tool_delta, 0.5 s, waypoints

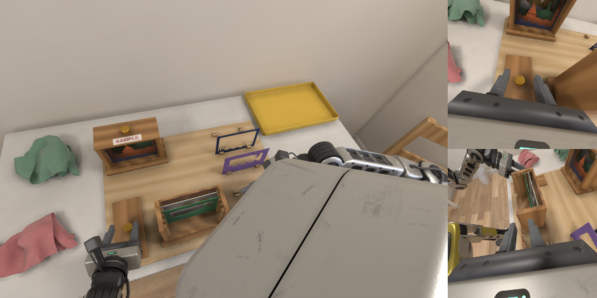R 118 558 218, -76 60 -25, -31 0 95, 25. L -208 662 154, -14 57 81, 98 0 17, 50. Base. Camera 737, 8 84 54, 100 -10 0

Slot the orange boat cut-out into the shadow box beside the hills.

R432484458500499500501 L500500500500500500500 B500500500
